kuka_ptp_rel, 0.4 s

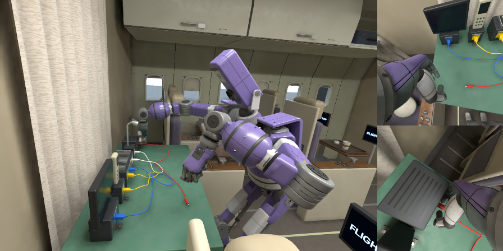R joints 119 57 -103 53 -84 79 -83, 568 -469 37, 12 56 -82, -15 -80 -57, 14, tips 17 27 107, 17 67 108, 6 44 72, -10 41 64. L joints 106 67 -55 127 85 -100 80, 421 223 194, -26 -28 -93, -88 -32 34, 13, tips 17 -27 106, 17 -67 108, 7 -44 74, -10 -40 66. Torso joints 400. Base. Camera 650 794 569, -30 -91 -29, -95 30 6

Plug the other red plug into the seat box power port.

R: PTP_REL {A1 1.46, A2 1.33, A3 0.24, A4 0.81, A5 -0.42, A6 1.51, A7 -0.53}
R: GRIP(10.5)
R: SET_thumb({thumb_x 0.9, thumb_y 0.9, thumb_z -0.1})
R: SET_index({index_x 0.0, index_y -0.7, index_z 0.1})
R: SET_middle({middle_x 0.0, middle_y -0.1, middle_z 0.7})
L: GRIP(12.7)
